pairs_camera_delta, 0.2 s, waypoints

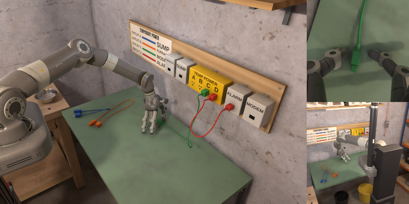R 43 114 1359, 32 86 40, -57 51 -65, 40, tips 0 -33 176, 30 125 157, 0 31 177, -30 124 157. Camera 887, -1 -83 -57

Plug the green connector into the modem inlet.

position x=+0 y=+2 z=+1 rotation rx=+0.2 ry=+0.0 rz=+0.0 grip=-4 thumb thumb_x=+0 thumb_y=+4 thumb_z=+0 index index_x=+0 index_y=+0 index_z=+0 middle middle_x=+0 middle_y=-3 middle_z=+1 ring ring_x=+0 ring_y=+0 ring_z=+0
